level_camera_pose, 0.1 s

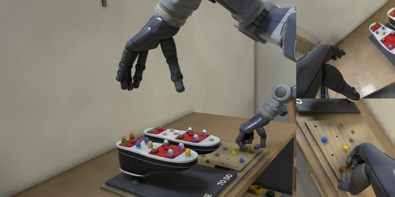R 359 451 1104, 1 100 0, -99 1 14, 13, tips 17 27 107, 17 67 108, 6 43 74, -10 40 66, -21 39 59. L 8 101 619, 0 100 0, 77 0 -64, 96, tips 15 12 123, 21 -106 124, 4 -106 125, -13 -107 122, -28 -104 102. Base. Camera 482, -1 20 98, 100 6 0
R590613526501600500401501514013t500500500i500500500m500500500r500500500l500500500 L502525405500600500577500436096t500500500i500500500m500500500r500500500l500500500 B500500500

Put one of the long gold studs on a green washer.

R590616526501600500401501514013t500499500
